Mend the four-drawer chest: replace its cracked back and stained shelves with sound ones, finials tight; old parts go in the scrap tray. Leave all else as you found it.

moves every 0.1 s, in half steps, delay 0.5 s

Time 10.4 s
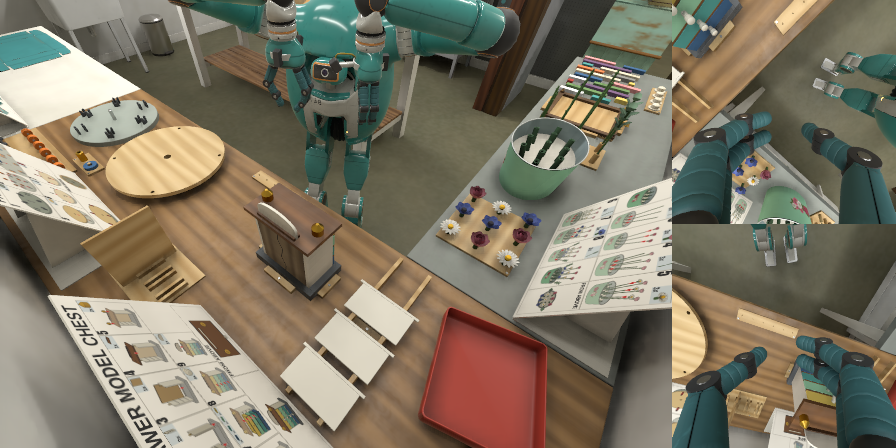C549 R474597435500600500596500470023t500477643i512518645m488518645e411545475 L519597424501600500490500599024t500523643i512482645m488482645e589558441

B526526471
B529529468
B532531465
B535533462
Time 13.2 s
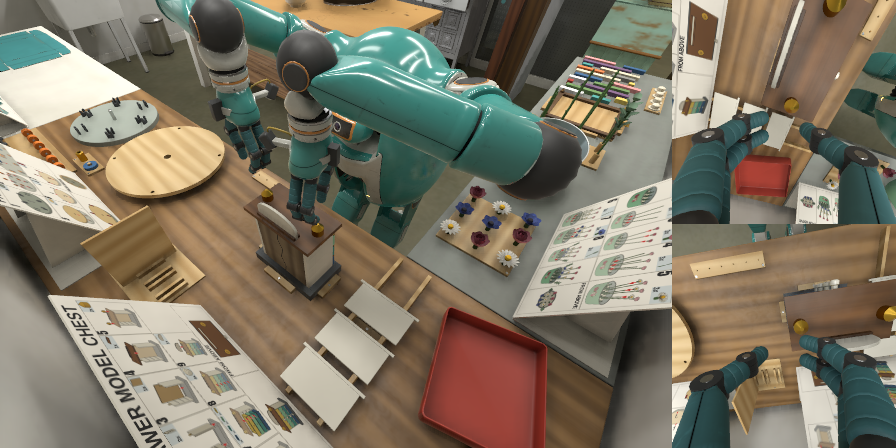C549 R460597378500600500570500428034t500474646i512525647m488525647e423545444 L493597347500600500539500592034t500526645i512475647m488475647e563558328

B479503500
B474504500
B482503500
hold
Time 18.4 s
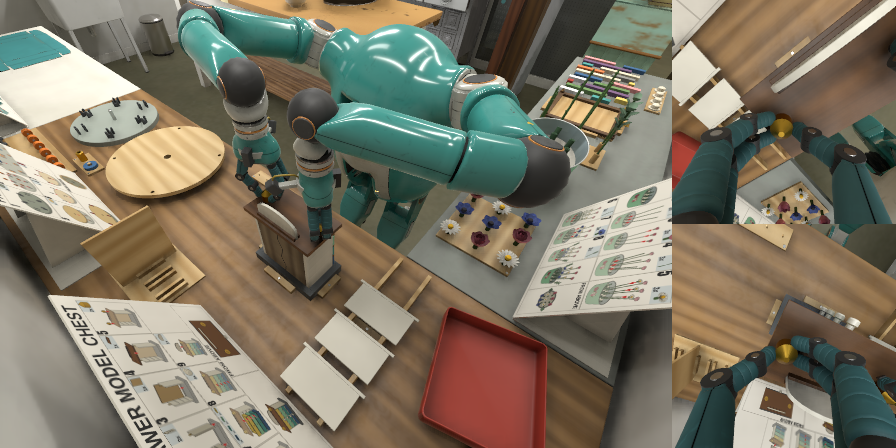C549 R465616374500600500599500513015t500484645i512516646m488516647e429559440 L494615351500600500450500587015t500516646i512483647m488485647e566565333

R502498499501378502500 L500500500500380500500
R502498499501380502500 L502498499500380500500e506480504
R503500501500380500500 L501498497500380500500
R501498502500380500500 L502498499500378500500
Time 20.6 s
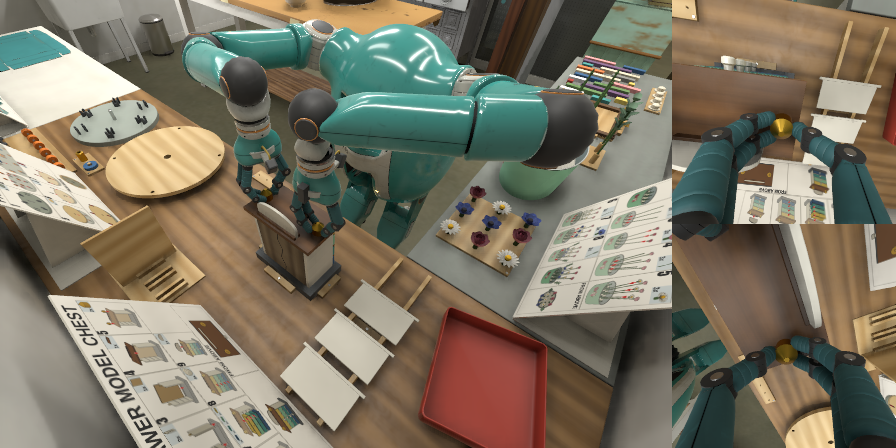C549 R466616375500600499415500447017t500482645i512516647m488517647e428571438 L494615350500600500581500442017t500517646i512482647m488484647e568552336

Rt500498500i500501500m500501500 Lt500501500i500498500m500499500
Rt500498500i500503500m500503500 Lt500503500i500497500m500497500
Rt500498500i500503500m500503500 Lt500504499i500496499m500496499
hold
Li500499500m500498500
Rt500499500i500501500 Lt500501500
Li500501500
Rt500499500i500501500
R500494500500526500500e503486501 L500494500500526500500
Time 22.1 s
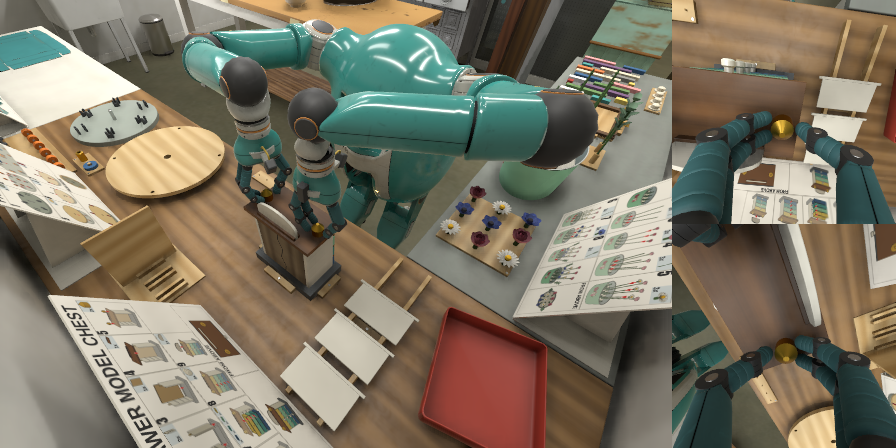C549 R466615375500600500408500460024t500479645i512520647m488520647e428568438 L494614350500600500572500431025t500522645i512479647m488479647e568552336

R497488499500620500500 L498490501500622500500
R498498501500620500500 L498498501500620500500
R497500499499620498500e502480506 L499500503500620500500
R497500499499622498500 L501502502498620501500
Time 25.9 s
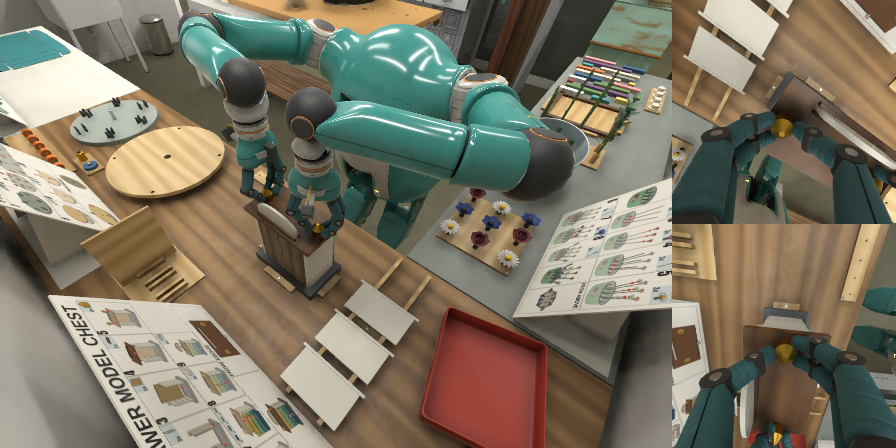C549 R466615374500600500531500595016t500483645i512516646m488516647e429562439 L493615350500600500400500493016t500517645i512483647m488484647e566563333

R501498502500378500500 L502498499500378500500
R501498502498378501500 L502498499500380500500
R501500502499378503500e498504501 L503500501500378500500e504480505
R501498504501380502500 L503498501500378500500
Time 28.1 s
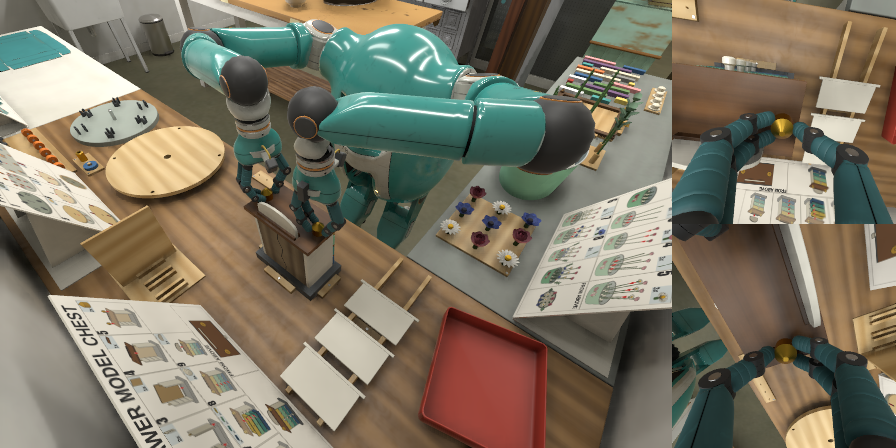C549 R466615375500600500415500447020t500481645i512518646m488518647e428569438 L494614350500600500581500442020t500519646i512481647m488482647e568554336

hold
R502498499500508500500t500499500 L500498500500508500500i500501500
R501490497500550500500 L500492500500550500500
R501482497499594498500 L499482498500594500500e502502499
R499478498499616498500 L499478498500616500500e500500500
R499478498500620500500 L497478499500620500500
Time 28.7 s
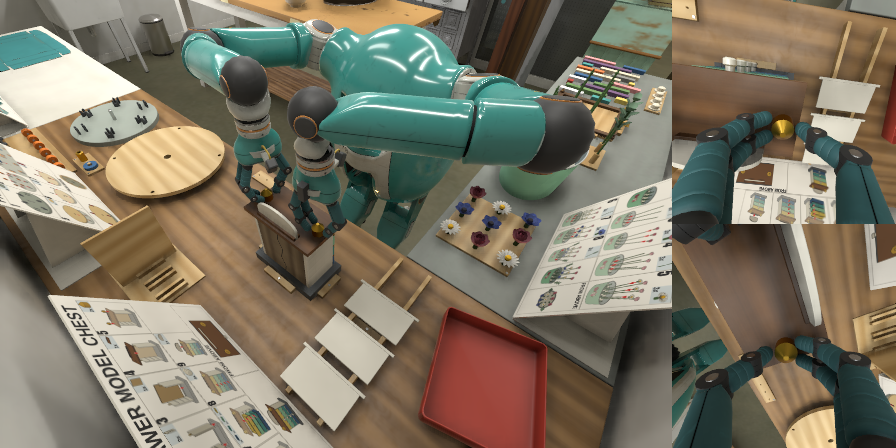C549 R466615375500600500415500447024t500479645i512520646m488520647e428569438 L494615350500600500581500442025t500521646i512479647m488480647e568554336

R499480498502620499500 L498480501500620500500
R499480498499622498500 L498480501500622500500
R497486499499622498500 L498488501500622500500
R497494499499622498500e504476505 L498496501500622500500
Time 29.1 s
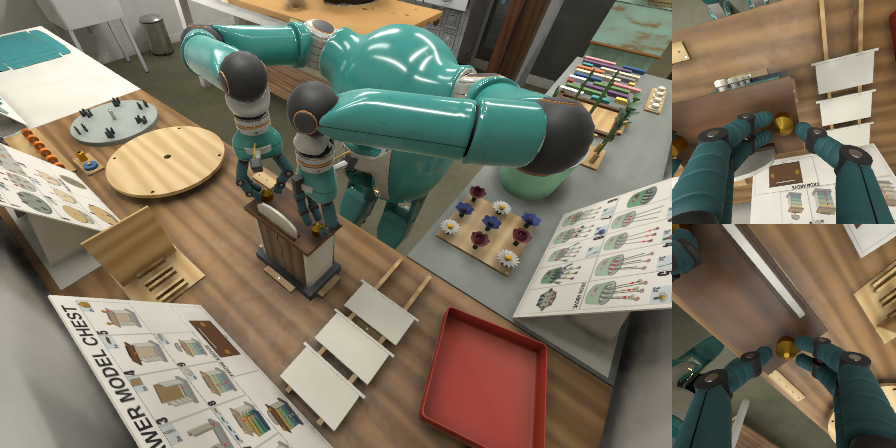C549 R466611374500600500401500513025t500478645i512520646m488520647e429566438 L494611350500600500526500403025t500521646i512480647m488480647e568554336

R497500499500620500500 L498500501500620500500
R498500501502620499500 L498500501500620500500
R498500501501622497500 L501500502498622501500e495510497
R498498501499620498500 L501500502498620501500
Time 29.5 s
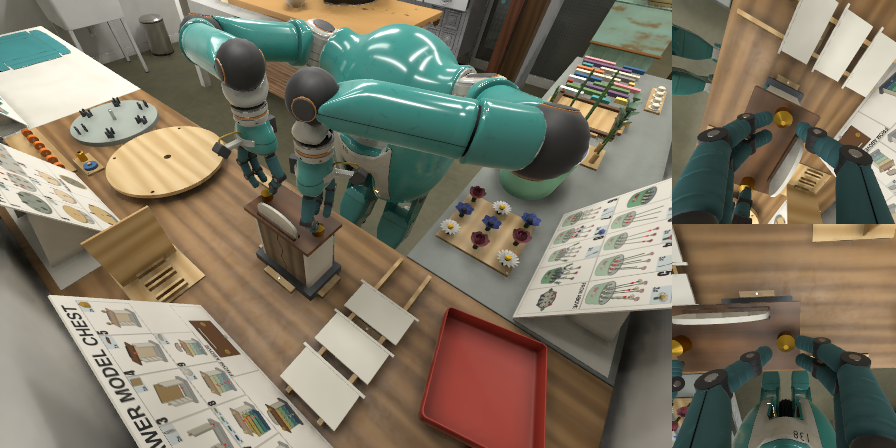C549 R466608374500600500439500579025t500478645i512520646m488520647e430561439 L494608350500600500449500414025t500521646i512480647m488479647e567557335

R498500501500620500500 L501500502500620500500
R499502503500620500500 L501502502500620500500
R499508503499622498500 L501510502500622500500
R500516500499620498500 L501516502500620500500e499516496
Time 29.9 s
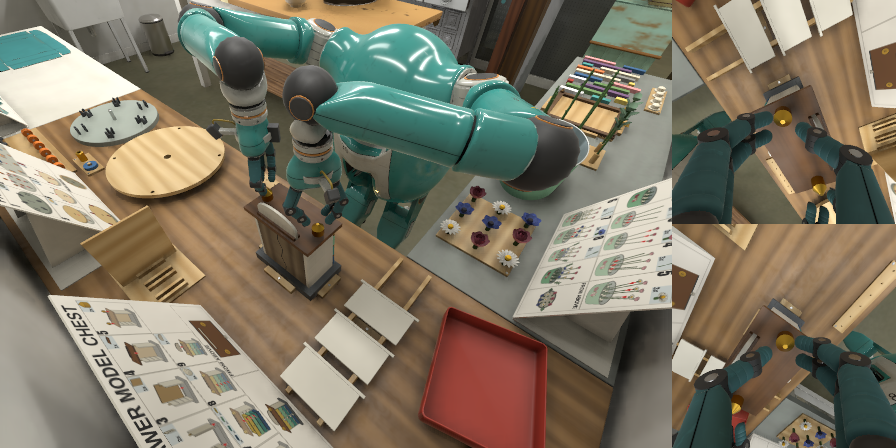C549 R466608374500600500524500597025t500478645i512520646m488520647e430557440 L493608350500600500401500485025t500521646i512480647m488479647e566560334

R500522500501620497500e505484503 L501522502500620500500
R501522502501622497500 L503522501500622500500
R501520502500622500500 L504522499500622500500
R501518502500612500500t500504500i500496500m500495500 L502518499500612500500t500495500i500505500m500505500
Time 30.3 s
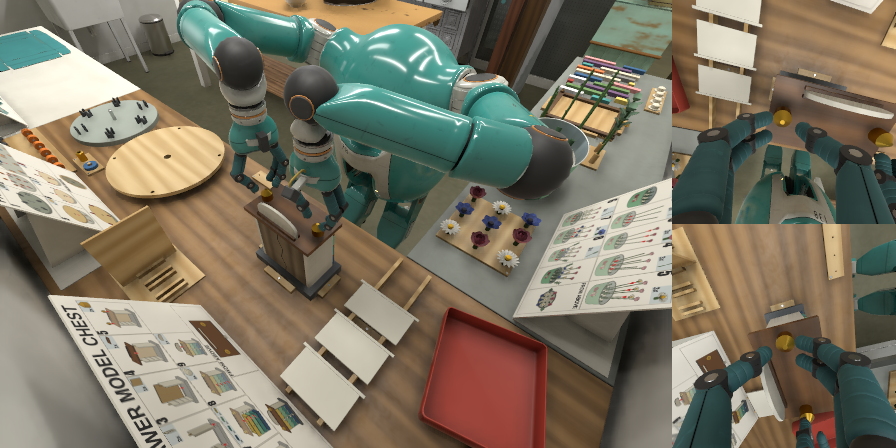C549 R465609374500600500595500532025t500478645i512520646m488520647e431554441 L494609351500600500435500576025t500521646i512480647m488479647e565564333

R501512502499570498500t500505500m500494500 L500512500500570500500i500506500
R501504502499526498500t500505500i500496500 L500504500500526500500t500494500i500506500m500505500
R500500500t500499500i500495500m500499499 Lt500499500i500502500m500501500
Rt500502499i500499500m500497499 Lt500496498i500503498m500503499
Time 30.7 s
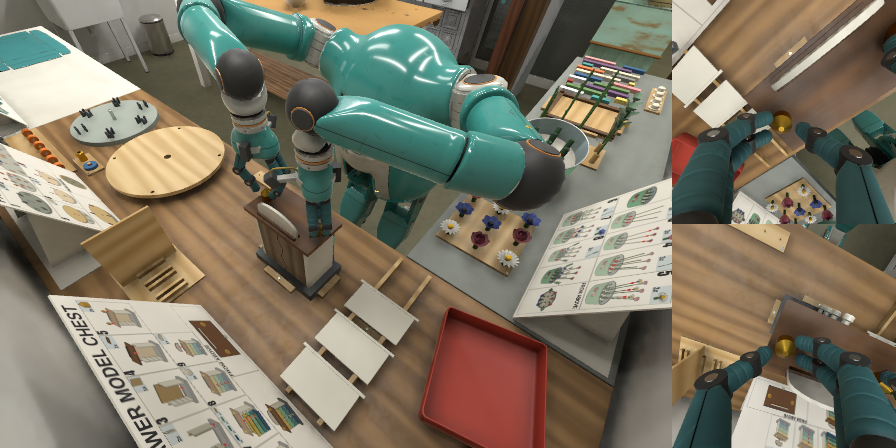C549 R465614375500600500589500455025t500478645i512520646m488520647e432551441 L494613351500600500508500600025t500521646i512480647m488479647e565569332

Rt500506498i500497499m500494498 Lt500492497i500506497m500505498
Rt500508497 Lt500490496i500508497m500507497
Rt500507498
R500500500500492500500i500496498 L500500500500492500500
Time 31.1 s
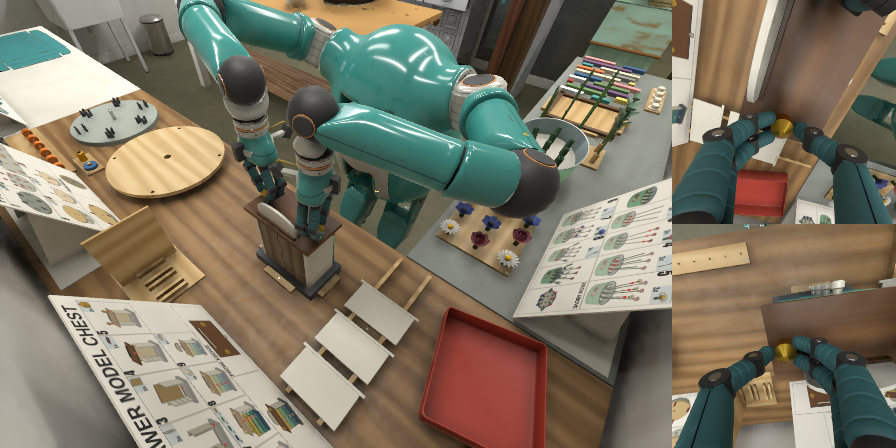C549 R465615375500600500571499429019t500481646i512516647m488517647e432550442 L494614351500600500539500592018t500518646i512483648m488483647e565570332

R500500500501450502500m500494498 L498500501500450500500
R499500498501404502500 L498500501500406500500m500507498e503486503
R499500498500384500500 L498500501500384500500
R499500498498380501500t500507497 L498500501500378500500
R499500498499380503500t500508497i500494498m500493498 L497500499500378500500
R499500498501378502500t500509497 L499500498500378500500
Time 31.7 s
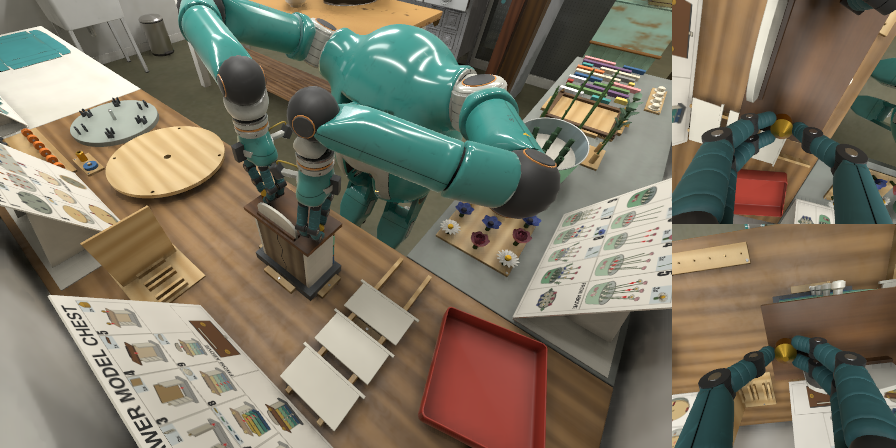C549 R465615375500600500581500441017t500482645i512516646m488516647e432551441 L494615351500600500524500597016t500517645i512484647m488483646e565570332

R501500497501378502500 L499500498500380500500
R502500499501378502500 L499500498500378500500e503480503
R502500499499378503500 L499500498500378500500
R502500499498380501500 L499500498500380500500
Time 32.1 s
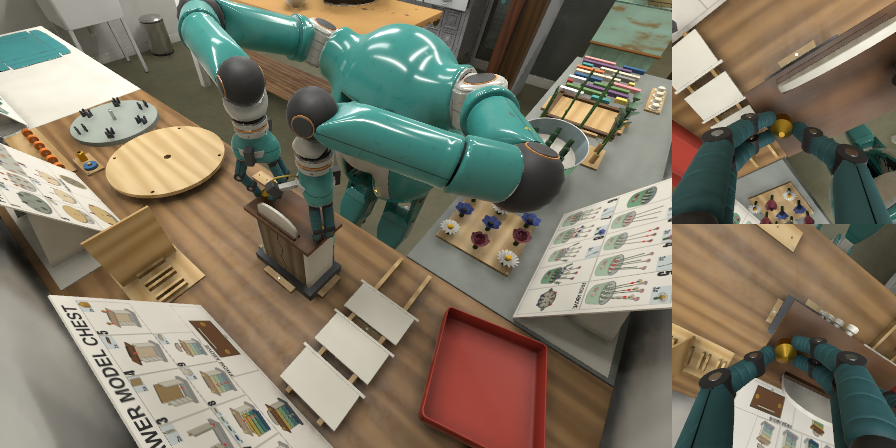C549 R465615374500600500597500524017t500482645i512516646m488516647e430556441 L493615351500600500441500581016t500517645i512484647m488483646e565567332

R502500499500378500500 L501500497500380500500
R502500499501378502500 L502500499500378500500
R503500501501380502500 L502498499500378500500
R503500501499378503500e499506498 L502498499500378500500e504480505
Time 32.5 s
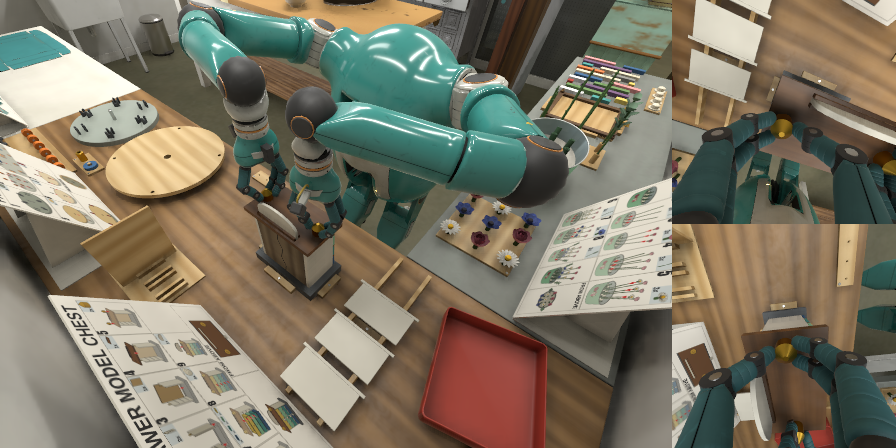C549 R466615374500600500552500586016t500483645i512516646m488516647e430560440 L493615351500600500401500515016t500517645i512484647m488483646e566564333

R503500501498378501500 L502500499500380500500
R501500502500378500500 L502500499500378500500
R501500502501380502500 L503500501500378500500
R501500502501378502500 L503500501500378500500
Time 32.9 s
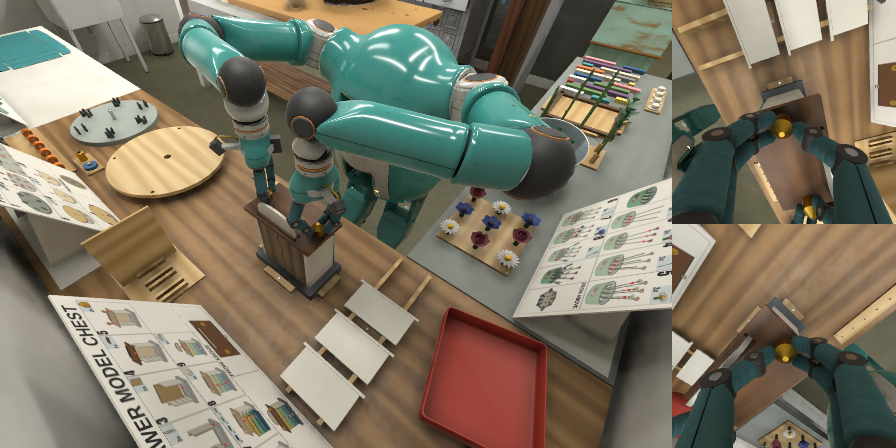C549 R466615374500600500465500594016t500483645i512516646m488516647e429563439 L493614350500600500427500432016t500517645i512484647m488484646e567562333

R501500502500378500500 L503498501500380500500
R499500503500386500500 L503498501500386500500e502482506
R501500502498428501500 L501500502500428500500
R501500502500474500500 L500500500500474500500
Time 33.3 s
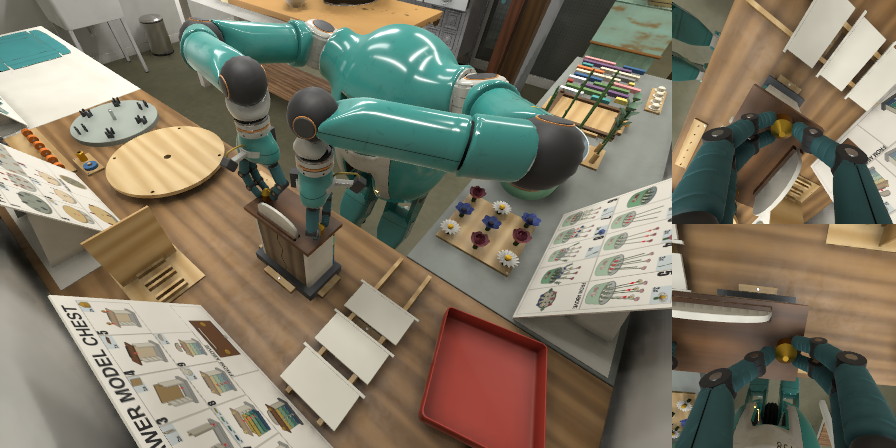C549 R466615374500600500405500531016t500483645i512516646m488516647e429566438 L494614350500600500507500400016t500517645i512484647m488483647e567558334

R500500500500496500500
hold
Rt500506498i500495499m500495498 Lt500493497i500505498m500505498
Rt500502499i500498499m500498499 Lt500498499i500502499m500502499
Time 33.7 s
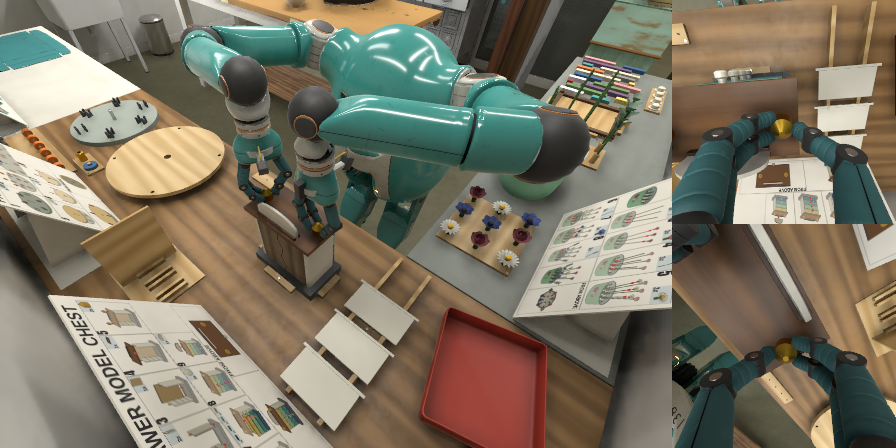C549 R466615374500600500413500451016t500483645i512516646m488516647e428568438 L494614350500600500578500438016t500517645i512484647m488483647e568555335

Rt500499500i500501500m500501500 Lt500501500i500499500m500499500
Rt500498500i500502500m500502500 Lt500502500i500498500m500498500
Rt500497500i500503500m500503500 Lt500503500i500497500m500497500
Li500497500
hold
Rm500502500 Lt500501500
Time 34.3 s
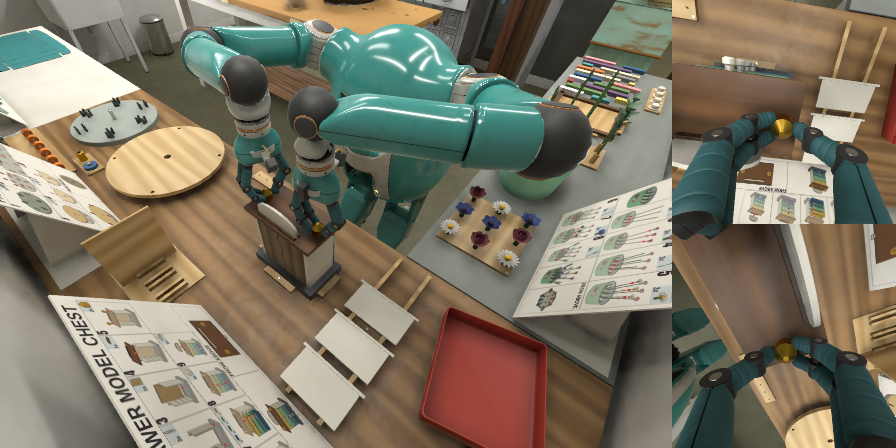C549 R466615375500600500415500447019t500481645i512518646m488517647e428568438 L494614350500600500581500442020t500519646i512482647m488482647e568555335

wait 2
R500498500500508500500 L500498500500508500500
R500490500500550500500 L500490500500550500500
R499482498500594500500 L497482499500594500500
R501480497499616498500 L497480499500614500500
R501480497499620498500e505472503 L498480501500620500500e497504499
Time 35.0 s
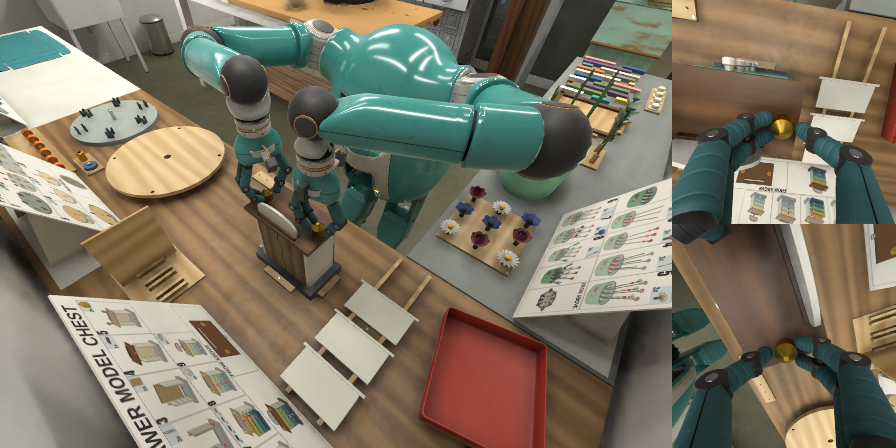C549 R466615375500600500415500447024t500479645i512520646m488520647e428568438 L494614350500600500581500441025t500521645i512479647m488480647e568555335

R499478498501622497500e508468504 L498480501500622500500e496502499
R499478498501620497500 L498480501500620500500e496504499
R499486498500620500500 L498488501500620500500
R497498499500620500500 L498496501499620498500
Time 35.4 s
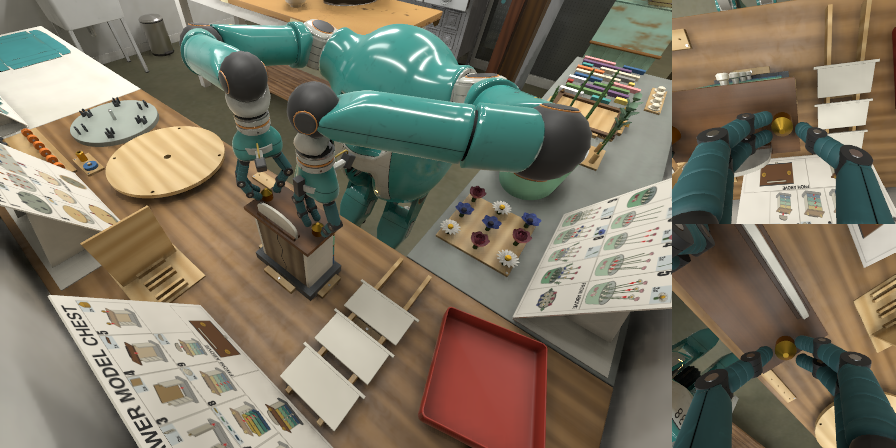C549 R466612374500600500400500490025t500479645i512520646m488521647e429565438 L494612350500600500546500411025t500521646i512479647m488480647e567557335

R497498499499622498500 L500500500499622498500
R498500501499622498500 L499500503500622500500
R498500501499622498500 L499500503500622500500
R498500501501620497500 L501500502500622500500
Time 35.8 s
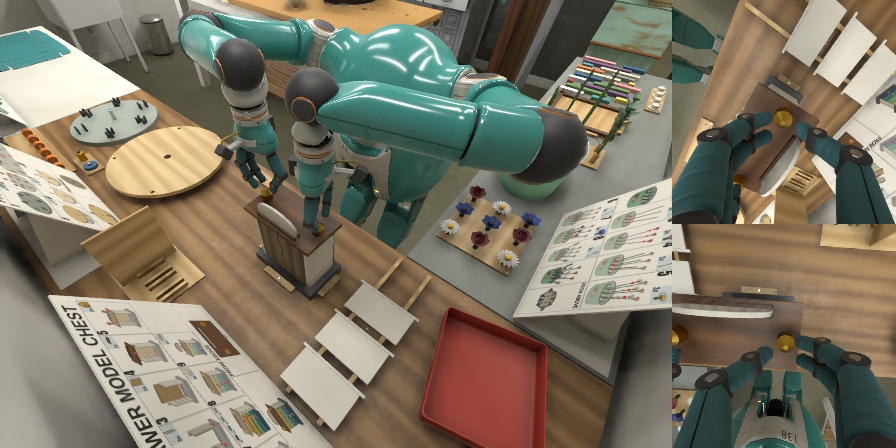C549 R466608374500600500430500572025t500479645i512520646m488521647e430559439 L494607350500600500460500408025t500521646i512479647m488480647e567558335

R498500501501620497500e506476506 L501502502500620500500e499510498
R498500501500620500500 L501502502500620500500
R499508503500622500500 L501508502500622500500
R501518502501620497500 L503518501500620500500
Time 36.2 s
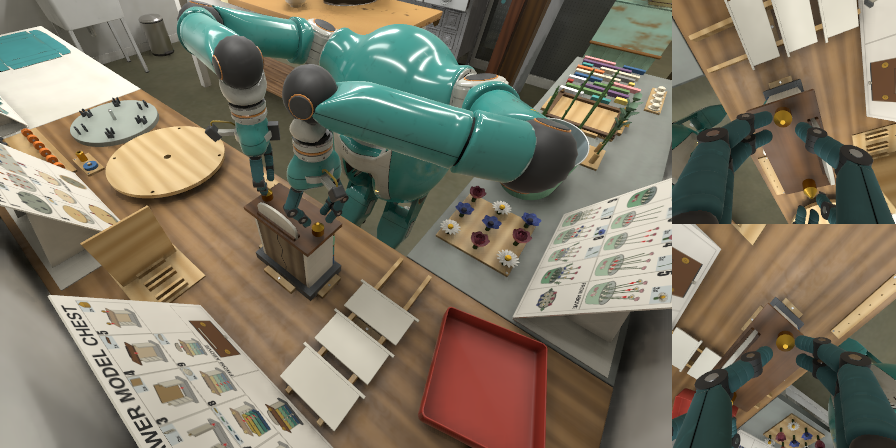C549 R466608374500600499513501599025t500479645i512520646m488521647e431556440 L493607350500600500403500475025t500521645i512479647m488480647e565562334

R501522502501620497500 L502522499500620500500
R501520502499622498500 L502522499500622500500
R501520502499622498500 L503522501500622500500e501518497
R501520502499612498500t500504500i500496500m500495500 L503520501500612500500t500496500i500505500m500504500e501514497
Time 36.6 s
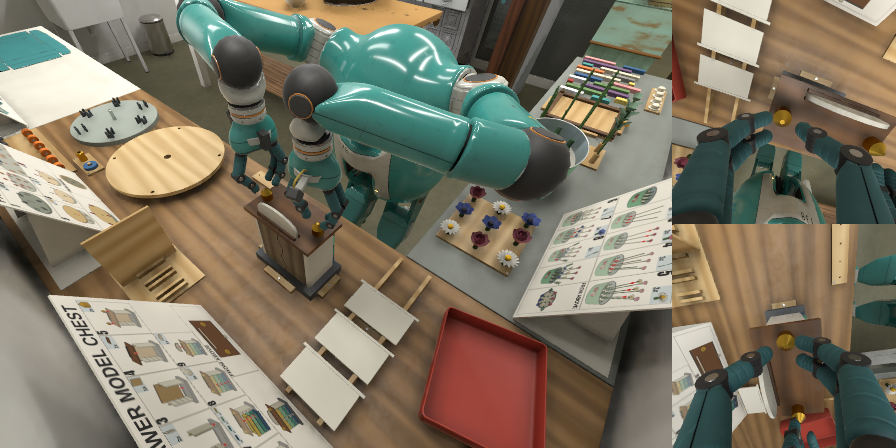C549 R465608374500600499585501552025t500479645i512520646m488521647e432552441 L493607351500600500420500560025t500521645i512479647m488480647e565565333

R501512502500570500500t500505500m500494500 L500512500500570500500t500495500m500505500
R500506500502528499500i500496500m500494500 L500506500500528500500t500495500i500506500m500505500
Rt500499500i500496500m500499499 Li500500499m500505500
Rt500501499i500499500m500498499 Lt500497499i500503499m500502499
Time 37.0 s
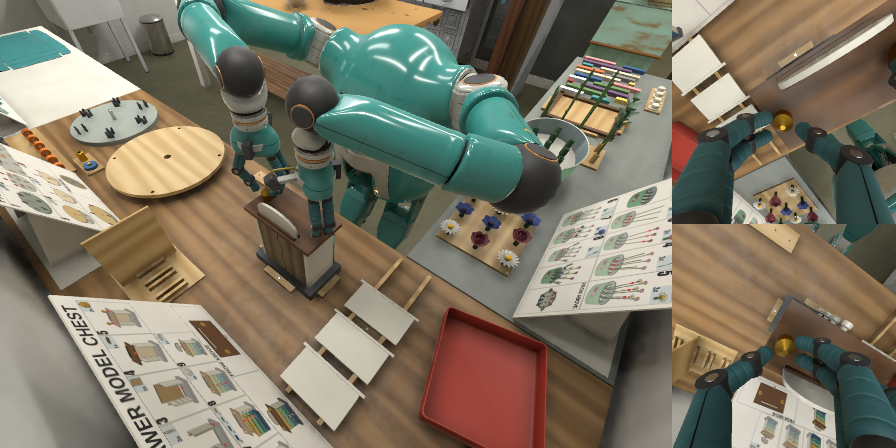C549 R465613374500600500594500465025t500479645i512520646m488521647e432549442 L494612351500600500497500600025t500521646i512479647m488480647e565570332

Rt500505498i500498499m500496498 Lt500494497i500506497m500504498
Rt500509497i500496498m500493498 Lt500492497i500508498m500505498
Rt500508498i500497499m500494499 Lt500494497i500506498m500504498
Ri500497499 Lt500495498
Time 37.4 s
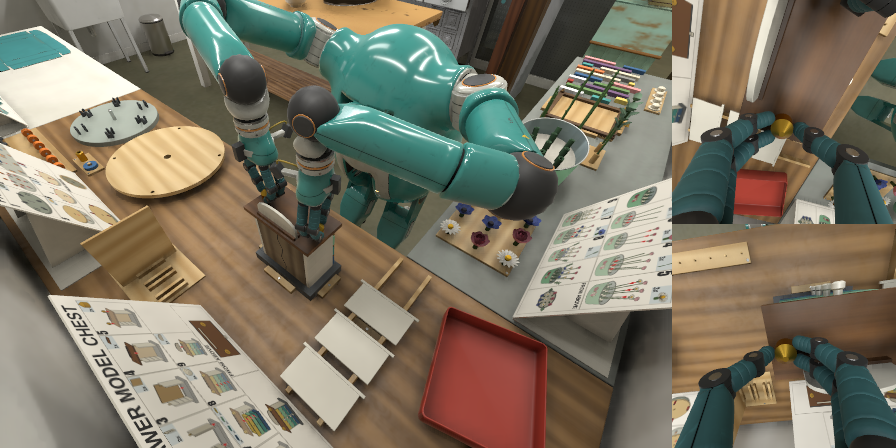C549 R466615375500600500571500429018t500481646i512517647m488517647e433548442 L494614351500600500539500592018t500518646i512482647m488483647e565571332

Rm500494498
R500500500500492500500i500496499 L500498500500492500500t500494498m500504499
R498500501498450501500 L498498501500450500500
R497500499499406503500 L498498501500406500500
R499500498501384502500 L498498501500382500500m500505499
R499500498501378502500t500508497i500495498m500493498 L497498499500378500500t500493497i500506498m500505498
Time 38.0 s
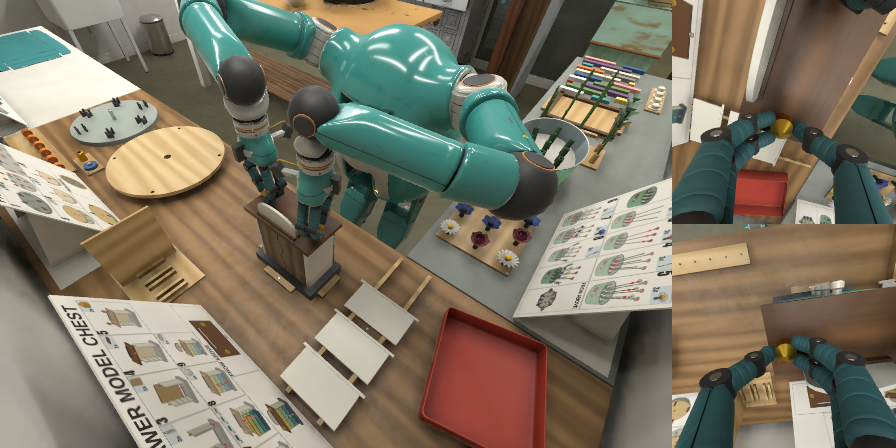C549 R466615375500600500571500429017t500482645i512516646m488517647e433549442 L494614351500600500539500592017t500517645i512483647m488484646e565571332

R499500498501378502500t500509497i500494498m500492498 L497498499500378500500t500492497i500507498m500506498e503484503
R499500498501378502500 L497498499500378500500
R501500497500378500500 L499498498500380500500
R502500499500378500500m500492497 L499500498500380500500
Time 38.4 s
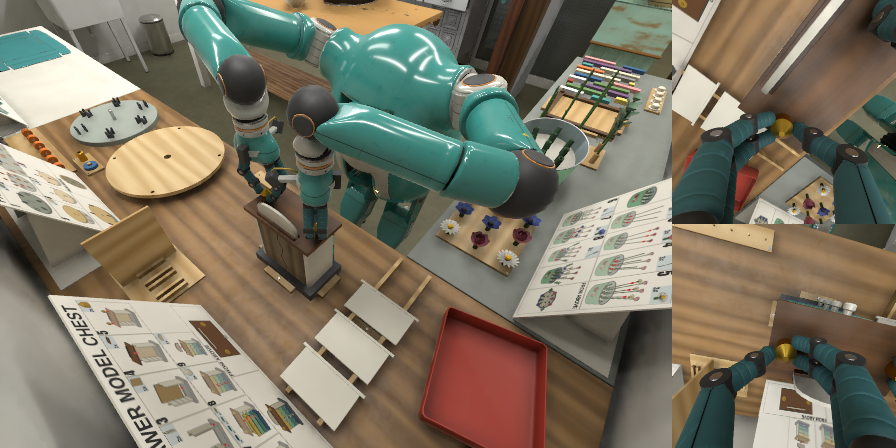C549 R465615374500600500598500479017t500483645i512516646m488517647e432552441 L494614351500600500482500598017t500517645i512483647m488484646e565570332

R502500499499380503500e497512497 L499498498501378502500
R502500499499380503500 L499498498500378500500
R502500499501378502500 L501498497500378500500e503480503
R503500501501378502500 L501498497500378500500
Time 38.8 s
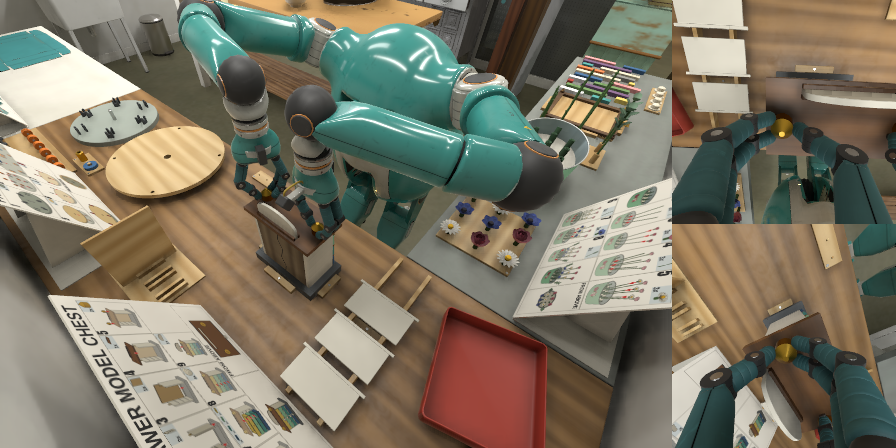C549 R465615374500600500577500564016t500483645i512516646m488516647e430557440 L493614351500600500412500547017t500517645i512483647m488484646e565567333

R503500501500380500500 L502498499500380500500
R503500501500380500500 L502498499500380500500
R503500501498380501500 L502498499500380500500
R503500503499378503500 L502498499500378500500
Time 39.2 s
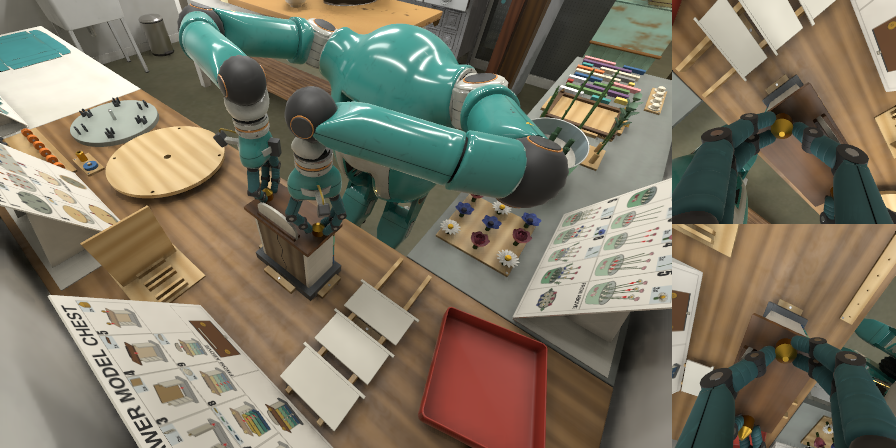C549 R466615374500600500487500599016t500483646i512516646m488516647e430560439 L493614350500600500413500450017t500517645i512483647m488484646e566565333

R501500504501378502500e497508499 L503498501500378500500e504480505
R501500502501378502500 L503498501500378500500
R499500503500378500500 L503498501500378500500
R499500503500386500500 L501498502500386500500
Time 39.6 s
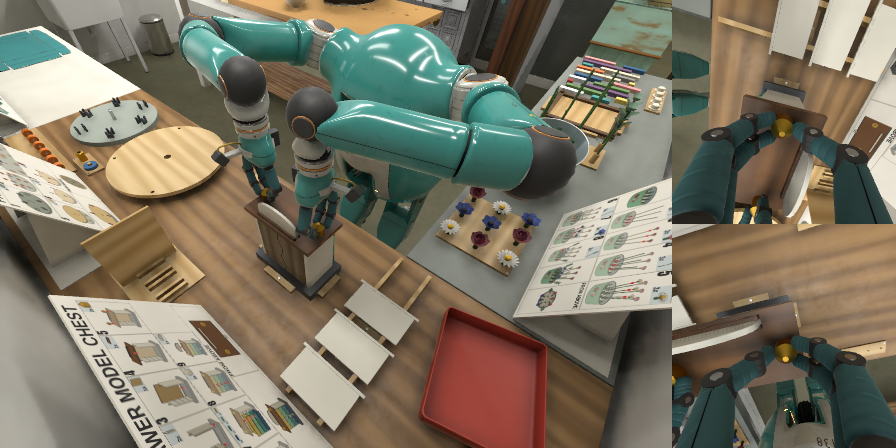C549 R466615374500600500421500561016t500483646i512516646m488516647e429564439 L494614350500600500473500404017t500517645i512483647m488484646e567562333

R499500503500428500500 L501498502500430500500
R500500500 L500498500500474500500
R502500499500496500500
hold
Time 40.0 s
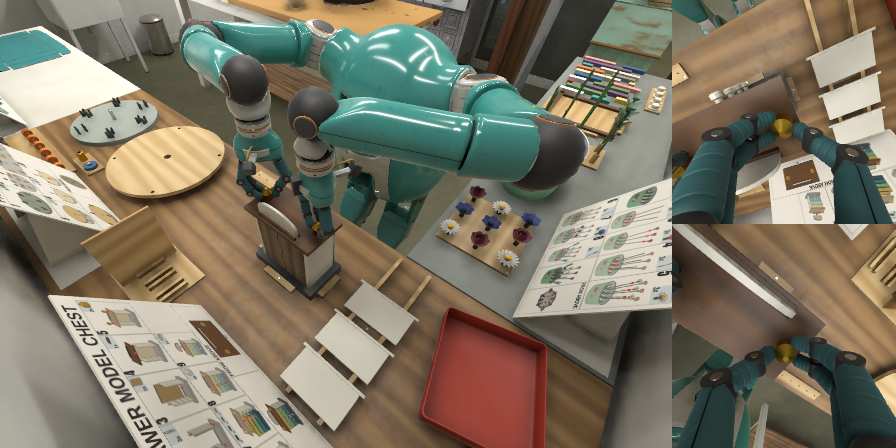C549 R466615374500600500403500476016t500483646i512516646m488516647e428566438 L494614350500600500559500419017t500517645i512483647m488484646e568559334

Rt500507497i500496498m500495498 Lt500494498i500505499m500504499
Rt500502499i500499499m500498499 Lt500498499i500502499m500501499
Rt500499500i500501500m500501500 Lt500501500i500499500m500499500
R500500500t500498500i500502500m500502500 Lt500502500i500498500m500498500
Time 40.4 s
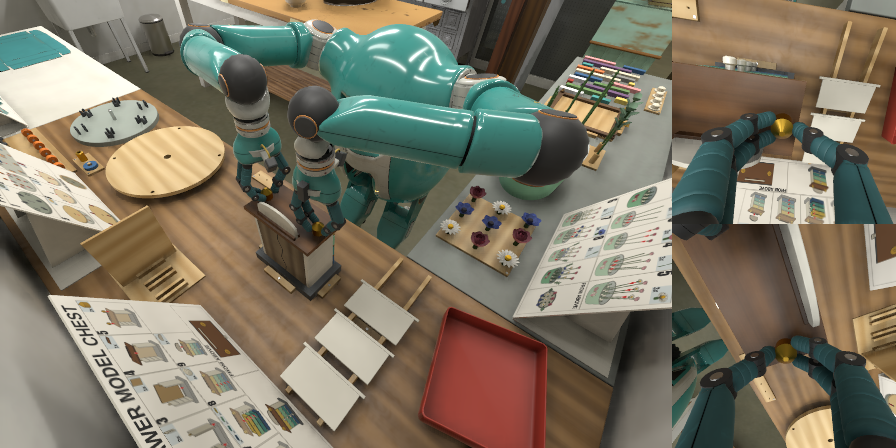C549 R466615375500600500415500447016t500483646i512516646m488516647e428567438 L494614350500600500581500442017t500517645i512483647m488484646e568558334

Rt500496500i500503500m500503500 Lt500503500i500497500m500497500
hold
Ri500502500 Lt500501500
Ri500501500m500501500 Lm500499500
Lt500501500m500499500
hold
R500498500500508500500 L500498500500508500500
